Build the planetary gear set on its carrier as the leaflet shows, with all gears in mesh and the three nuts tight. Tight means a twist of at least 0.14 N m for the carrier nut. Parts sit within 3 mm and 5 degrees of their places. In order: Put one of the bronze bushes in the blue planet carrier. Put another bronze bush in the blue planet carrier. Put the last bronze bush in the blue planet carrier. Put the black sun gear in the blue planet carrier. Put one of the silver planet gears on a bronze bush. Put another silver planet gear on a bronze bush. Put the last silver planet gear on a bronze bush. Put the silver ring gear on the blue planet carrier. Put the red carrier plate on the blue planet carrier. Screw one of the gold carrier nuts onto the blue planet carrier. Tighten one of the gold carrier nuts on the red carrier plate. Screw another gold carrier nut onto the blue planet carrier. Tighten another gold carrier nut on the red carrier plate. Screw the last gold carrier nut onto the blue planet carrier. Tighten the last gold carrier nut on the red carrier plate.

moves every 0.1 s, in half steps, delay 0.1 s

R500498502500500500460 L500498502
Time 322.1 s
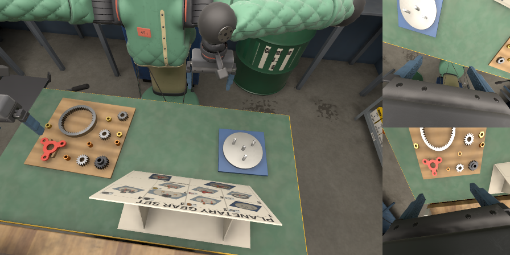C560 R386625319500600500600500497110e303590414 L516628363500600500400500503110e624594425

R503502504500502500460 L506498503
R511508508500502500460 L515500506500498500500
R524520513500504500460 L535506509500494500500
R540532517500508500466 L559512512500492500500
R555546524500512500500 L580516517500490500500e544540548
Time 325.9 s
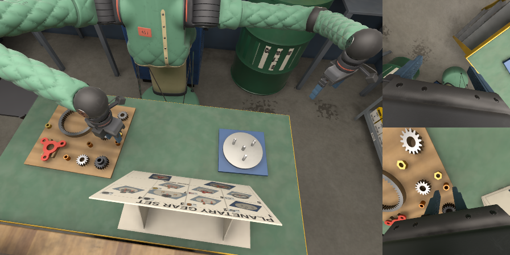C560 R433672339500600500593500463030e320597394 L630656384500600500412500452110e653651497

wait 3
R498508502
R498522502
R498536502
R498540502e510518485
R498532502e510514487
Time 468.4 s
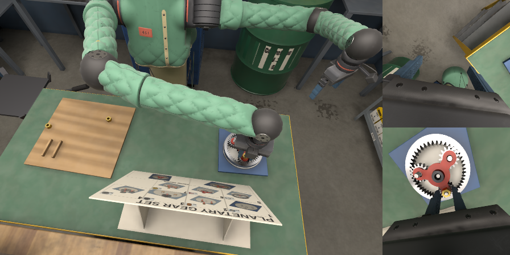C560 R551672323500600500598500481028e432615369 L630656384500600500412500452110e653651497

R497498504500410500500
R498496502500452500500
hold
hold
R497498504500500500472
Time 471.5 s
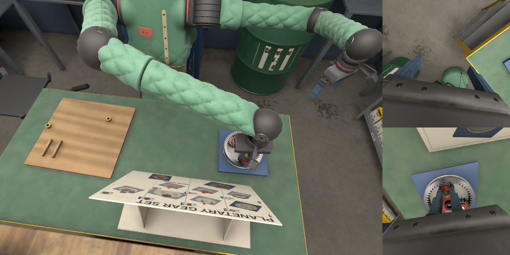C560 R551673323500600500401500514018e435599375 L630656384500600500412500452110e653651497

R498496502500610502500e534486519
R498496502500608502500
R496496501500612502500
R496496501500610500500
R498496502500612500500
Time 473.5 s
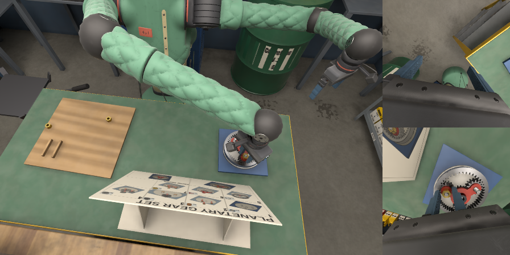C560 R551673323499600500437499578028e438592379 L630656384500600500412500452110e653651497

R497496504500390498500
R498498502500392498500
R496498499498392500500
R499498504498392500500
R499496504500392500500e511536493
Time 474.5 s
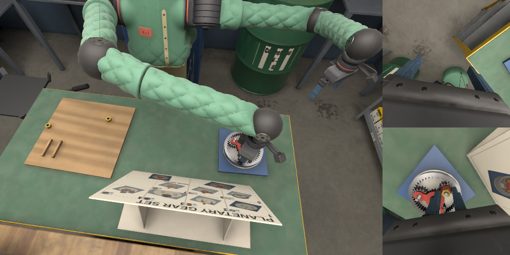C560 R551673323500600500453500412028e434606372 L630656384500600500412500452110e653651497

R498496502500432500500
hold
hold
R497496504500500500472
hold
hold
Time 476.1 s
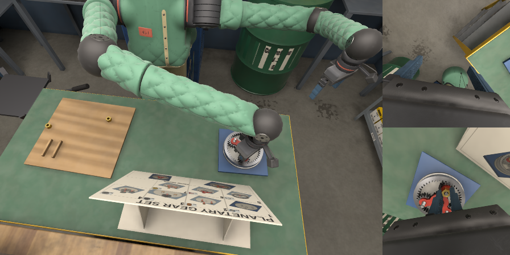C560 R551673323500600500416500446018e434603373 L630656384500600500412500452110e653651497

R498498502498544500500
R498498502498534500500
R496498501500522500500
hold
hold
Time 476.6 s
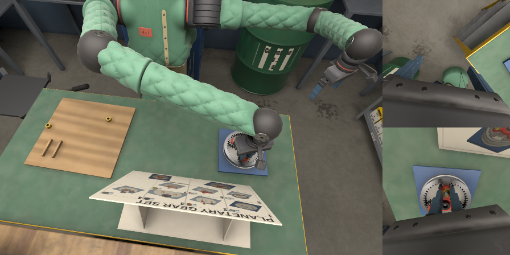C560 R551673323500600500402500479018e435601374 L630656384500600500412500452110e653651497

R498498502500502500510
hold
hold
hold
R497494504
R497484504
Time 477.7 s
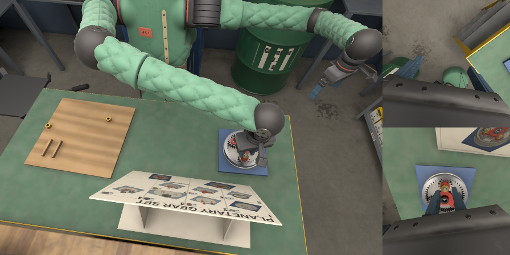C560 R550665323500600500402500479028e433597375 L630656384500600500412500452110e653651497

R420490528500470500500e431486489
R407498532500464500500
R400502535500462500500
R400504535500462500500
R398504535500460500500
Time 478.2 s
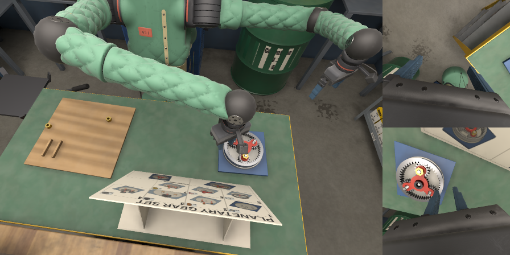C560 R529662330500600500412500453032e410591372 L630656384500600500412500452110e653651497

R398504535502460500500
R398506535502460502500
R398506535502460502500
R396504537502460500500e412512506
R397504535502460500500
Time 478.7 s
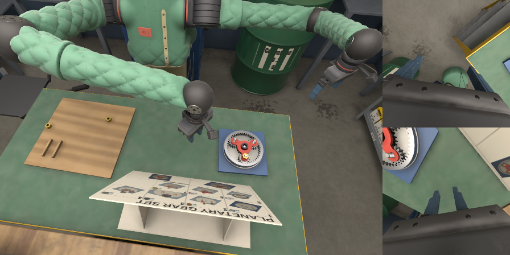C560 R503664338500600499434500425032e382591372 L630656384500600500412500452110e653651497

R397502535500460500500
R398504535500460500500
R398504535500462500500
R398506535502462502500e414520523
R398504535502460502500e416520527
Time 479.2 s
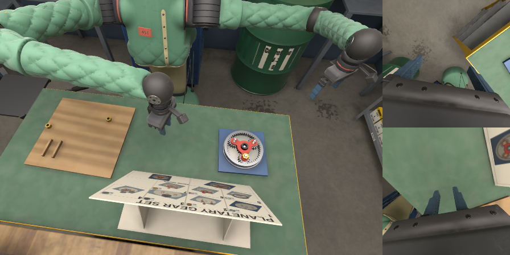C560 R477665347501600499464500407032e354594378 L630656384500600500412500452110e653651497

R400502535502460500500e415522531
R400504535500462500500e412522537
R398504535500462500500
R398504535500460500500
R398504535502460502500
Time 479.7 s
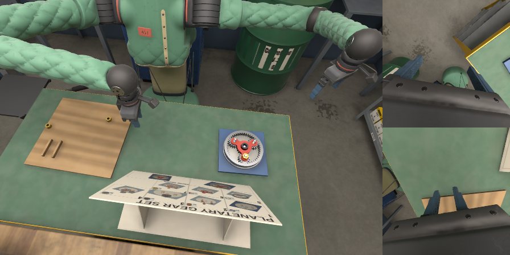C560 R450667355500600499500499400032e328599388 L630656384500600500412500452110e653652497

R398504535502462502500e418526552
R403504533500464500500e424524556
R415506529500466500500
R430510525502472500500
R451520518502482500500
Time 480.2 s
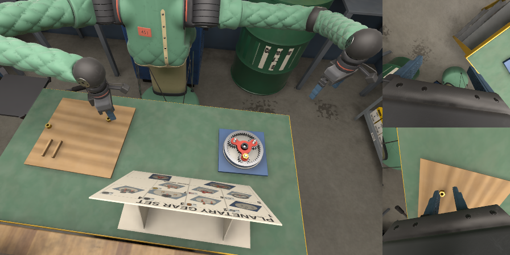C560 R425669363500600499534499406032e305606404 L630656384500600500412500452110e653652497

R472532510500490500500
R489530505
R496518501
R498508502
hold
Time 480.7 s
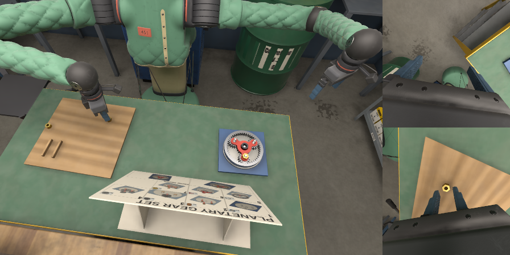C560 R418675365500600500542500409032e299612408 L630656384500600500412500452110e653651497

hold
hold
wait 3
R500504502
R500512502e509500491
R498522502
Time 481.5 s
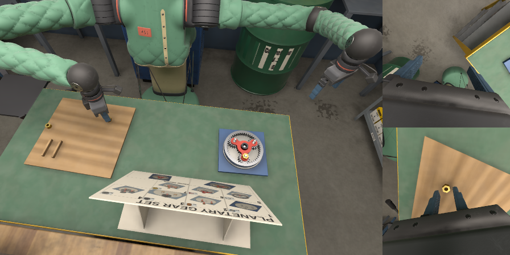C560 R418677365500600500542500409032e299612408 L630656384500600500412500452110e653651497

R498524502
R498518502
R498510502
hold
R499500504
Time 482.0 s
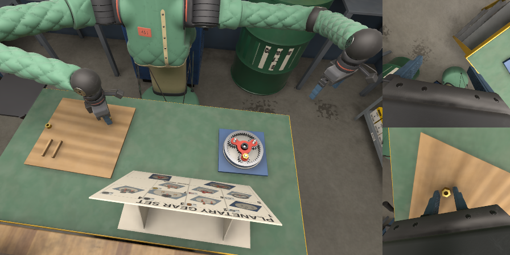C560 R418682365500600500542500409032e299614407 L630656384500600500412500452110e653652497

R500498502500502500468
hold
R498498502500500500500
hold
hold
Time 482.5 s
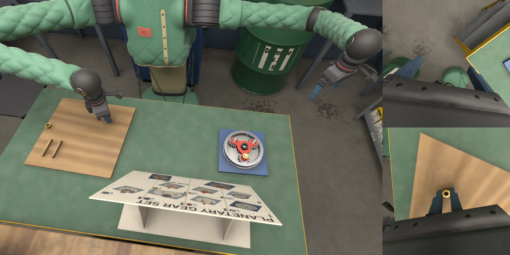C560 R418682365500600500542500409018e300614407 L630656384500600500412500452110e653652497

hold
R498488502
R498474502
R498450502
R500430502
R506422501500498500500e514462498
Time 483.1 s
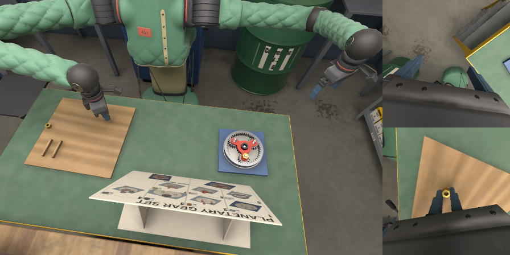C560 R418675365500600500542500409018e299612408 L630656384500600500412500452110e653652497

R514426500500494500500
R531446496500486502500
R546474490500478500500
R567488485500470500500
R577496484500464500500e573494437
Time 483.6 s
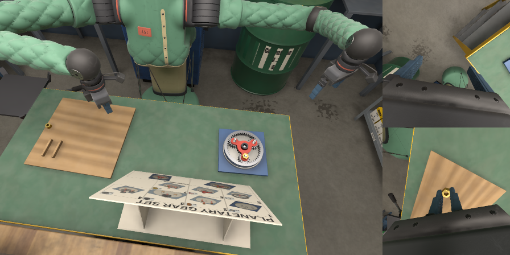C560 R427662364500600500552500415018e305605404 L630656384500600500412500452110e653651497

R583498485500462500500e577492438
R585498485500462500500e581496438
R583498485500462498500e578502442
R583498483498462498500e582504444
R583496483498464498500e584506447
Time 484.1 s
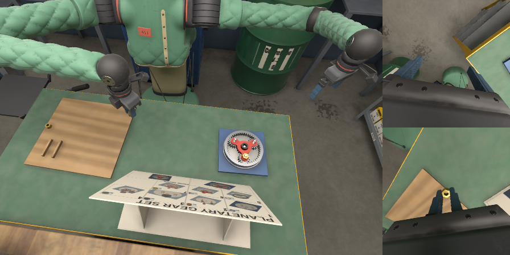C560 R449662359500600501578501438018e324603390 L630656384500600500412500452110e653652497

R583498483500464500500e586508449
R583498483500462500500e585508453
R583498485498462500500
R583496485498462498500
R583498483500462498500
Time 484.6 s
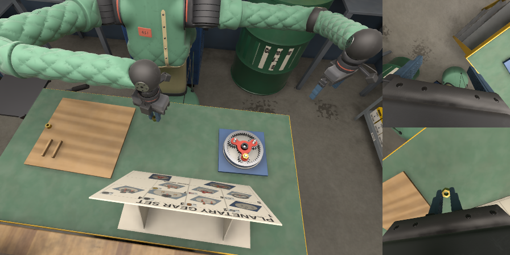C560 R472662354499600500595501468018e345603378 L630656384500600500412500452110e653652497

R583498483500462500500e592512464
R585496483498462500500e595508468
R585496485498462498500e593512472
R585498485500462498500e592518474
R581498483500462500500
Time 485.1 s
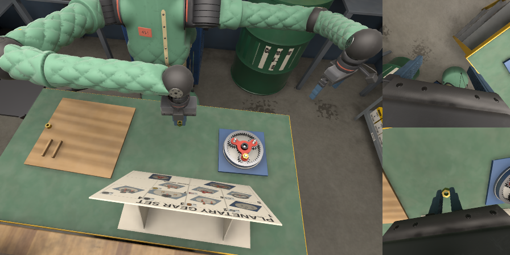C560 R494662349500600500600500502018e367605370 L630656384500600500412500452110e653652497

R583498483498462500500
R583496483498462498500
R583496483498464498500
R585496483498462500500
R583498485498462500500
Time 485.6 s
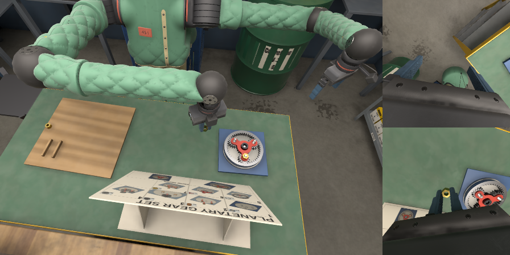C560 R517662344500600500593500536018e390609366 L630656384500600500412500452110e653651497

R583496485500462500500e601514499
R581496485500464500500e600514503
R573496485498468498500e592514504
R562500488498472498500
R542510491498480498500
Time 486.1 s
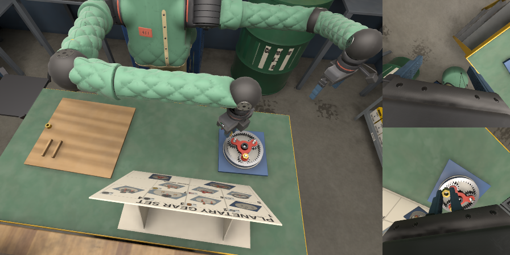C560 R538662340500600501577500564018e412611366 L630656384500600500412500452110e653651497

R523520497498488500500
R508520499
R502514500
hold
hold
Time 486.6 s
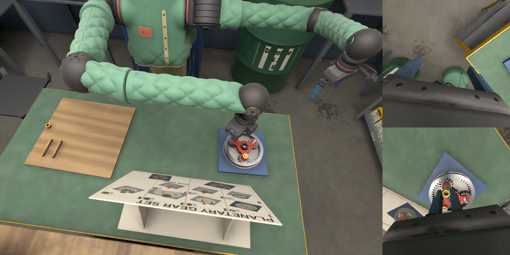C560 R543667339500600500572500570018e419614366 L630656384500600500412500452110e653651497

R497496504
hold
hold
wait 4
R498504502
R498512502500498498500
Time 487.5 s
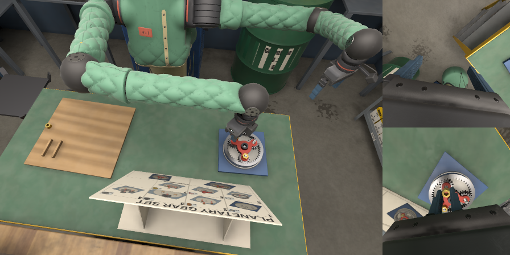C560 R543667339500600500572500570018e419615366 L630656384500600500412500452110e653651497

R498516502
R498516502
R498512502
R498508502
R498502502
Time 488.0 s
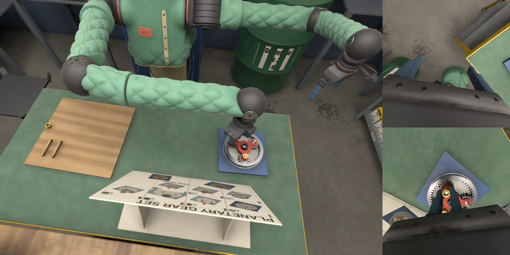C560 R543671339501600500571500570018e418617366 L630656384500600500412500452110e653651497

hold
hold
R498502502500544500500
R498502502500586500500
R498502502500604500500
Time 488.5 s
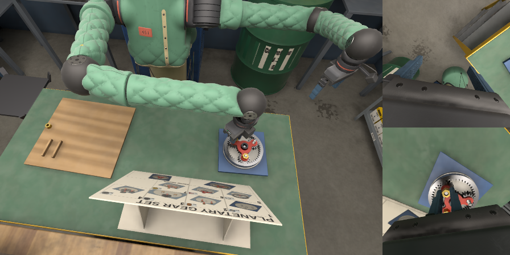C560 R543671339500600500584500554018e418617366 L630656384500600500412500452110e653651497

R498502502500606500500
R498502502500606500500e517486506
R496502501500608500500
R496502501500608500500
R496502501500606500500
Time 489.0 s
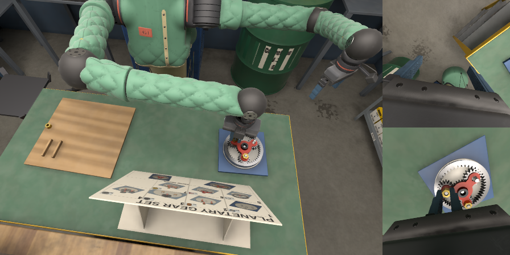C560 R543671339500600500593500463018e419612367 L630656384500600500412500452110e653651497

R496502501500608500500
R496502501500608500500
R496502501500606500500e519480509
R496502501500606500500
R496502501500606500500
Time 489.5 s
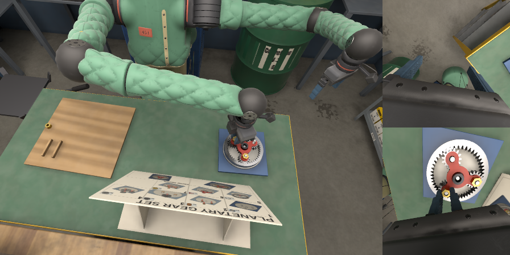C560 R543671339500600500522500402018e419605369 L630656384500600500412500452110e653651497

R496502501500608502500
R496502501500610502500
R496502503500608500500
R496502503500606500500e524476513
R496502503500608500500
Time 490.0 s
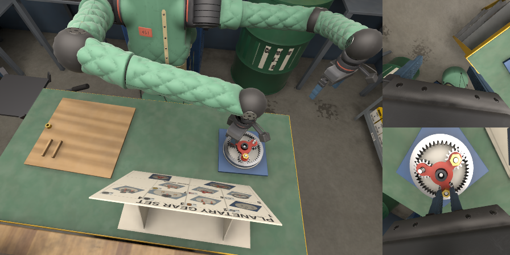C560 R543671339500600500432500426018e421598371 L630656384500600500412500452110e653651497

R497502504500608502500
R497502504500608502500
R497502504500606500500
R497502504500608500500
R497502504500608500500e536472521
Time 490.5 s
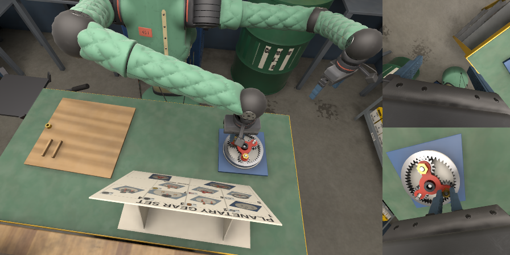C560 R543671339500600500401500514018e424589376 L630656384500600500412500452110e653651497

R497502504500606500500
R498502502500606500500
R498502502500606500500
R498502502500608500500
R498502502500602500500
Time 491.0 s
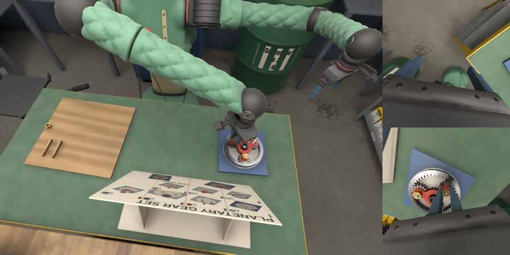C560 R543672339500600500456500590018e429578382 L630656384500600500412500452110e653651497

R498502502500564500500
R498502502500526500500
hold
hold
R498502502500500500510
hold
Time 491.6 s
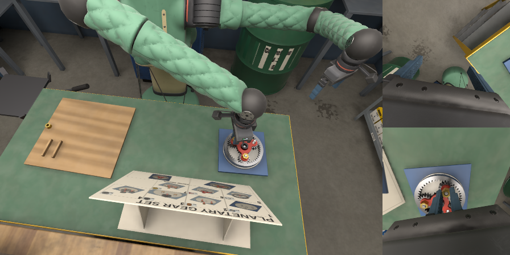C560 R543672339500600500492500600018e432573386 L630656384500600500412500452110e653651497

hold
hold
R498494502500494500500
R497494504500456500500
R497496504500414500500
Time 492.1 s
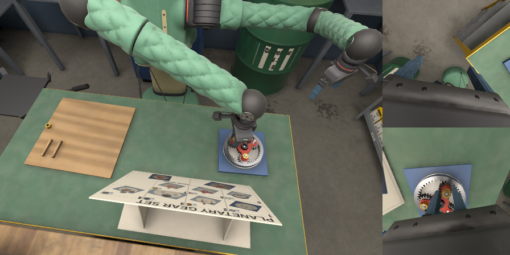C560 R543672339500600500491500600028e432574386 L630656384500600500412500452110e653651497

R498498502500394500500
R498498502500392500500
R498496502500392500500
R499496504500390500500
R499498504500390500500e499550478
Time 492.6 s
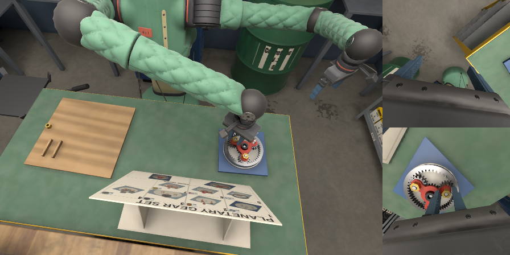C560 R543672339500600500416499554028e426584379 L630656384500600500412500452110e653651497

R498498502500390500500
R498496502500388500500
R498496502500390498500
R498496502500388498500
R498498502500390500500
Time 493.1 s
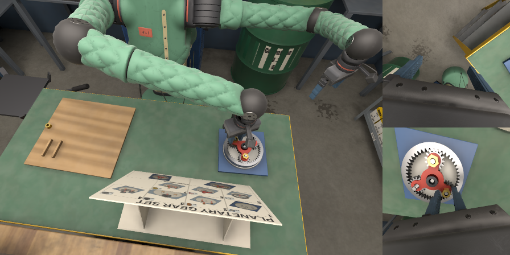C560 R543672339500600500409500458028e422594373 L630656384500600500412500452110e653651497

R497498504500390500500e510540487
R497496504500388500500
R498496502500390500500
R498498502500390500500
R498496502500390500500
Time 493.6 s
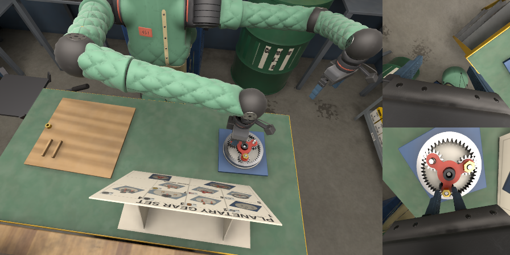C560 R543672339500600500486500401028e420602370 L630656384500600500412500452110e653651497

R498496502500390500500
R497496504500390500500
R500496502500390498500e511534493
R498496502500390500500
R498498502500390500500
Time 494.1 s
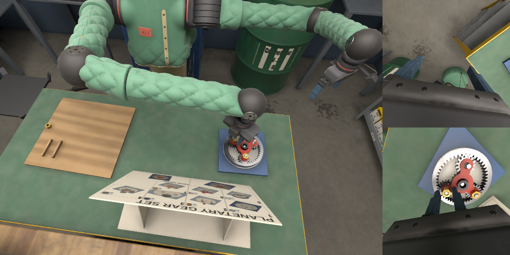C560 R543672339500600500577500436028e419610367 L630656384500600500412500452110e653651497

R499498504500390500500
R498496502500390500500
R498496502500392500500
R498498502500398500500e512520500
R497496504500434500500
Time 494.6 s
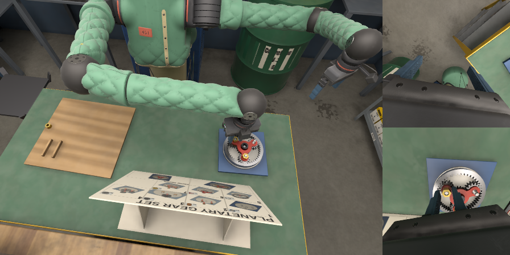C560 R543672339500600500595500530028e418616366 L630656384500600500412500452110e653651497

R497496504500474500500
hold
R498496502500500500472
hold
hold
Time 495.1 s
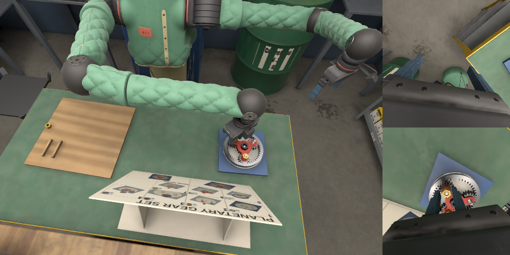C560 R543672339500600500582500557028e418617366 L630656384500600500412500452110e653651497

hold
R498498502498508500500
R498498502498546500500
R498498502500586500500
R498498502500606500500
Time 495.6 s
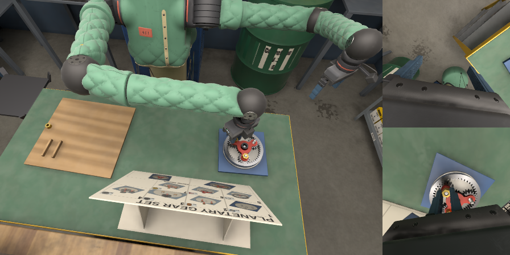C560 R543671339500600500589500546018e418616366 L630656384500600500412500452110e653651497

R498498502500610500500
R498498502500612500500
R498498502500610500500
R496498501500610500500e515478508
R496498501500612500500
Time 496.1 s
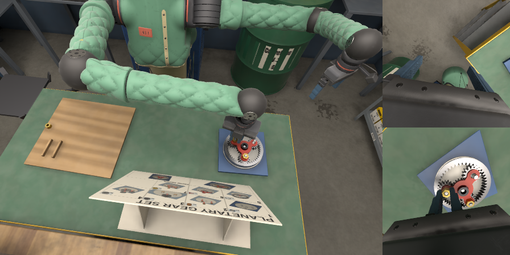C560 R543672339500600500587500452018e419612367 L630656384500600500412500452110e653651497

R496498501500612500500
R496498501500612502500
R496498501500610502500
R496498501500612500500
R496498501500612500500
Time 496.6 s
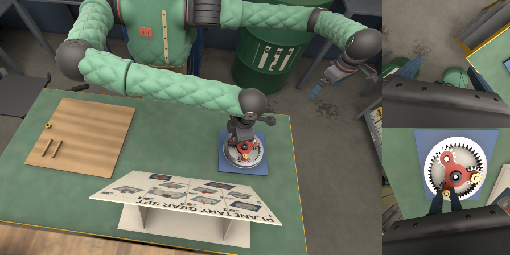C560 R543672339500600500506500400018e420604369 L630656384500600500412500452110e653651497

R496498503500610502500
R496498503500612502500e528474514
R497498504500610502500
R496498503500612502500
R496498503500612500500
